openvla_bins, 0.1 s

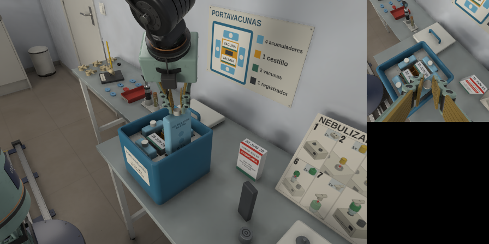R -19 -48 704, 5 46 89, 100 3 -7, 22. Camera 712, -2 -80 -59

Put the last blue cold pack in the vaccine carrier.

128 134 133 128 128 128 18
